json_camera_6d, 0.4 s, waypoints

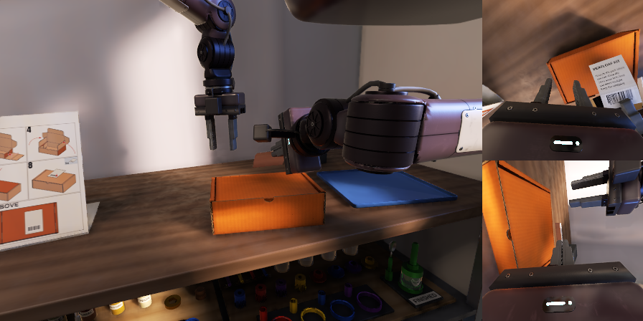R 77 -20 556, -26 14 95, -12 -99 11, 0. L -44 -38 636, 6 97 26, 94 4 -35, 42. Base. Camera 293, -5 -97 -26
{"right": {"position": [0.077, -0.020, 0.556], "rotation": [-0.958, 0.083, -0.275, -0.117, -0.987, 0.113], "gripper": 0.000}, "left": {"position": [-0.044, -0.038, 0.636], "rotation": [0.344, -0.259, 0.902, 0.937, 0.037, -0.347], "gripper": 0.042}, "base": [0.000, 0.000, 0.000]}

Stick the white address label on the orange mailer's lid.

{"right": {"position": [0.080, 0.004, 0.563], "rotation": [-0.961, 0.064, -0.268, -0.116, -0.977, 0.181], "gripper": 0.000}, "left": {"position": [-0.015, -0.032, 0.638], "rotation": [0.344, -0.258, 0.903, 0.937, 0.038, -0.347], "gripper": 0.042}, "base": [0.000, 0.000, 0.000]}
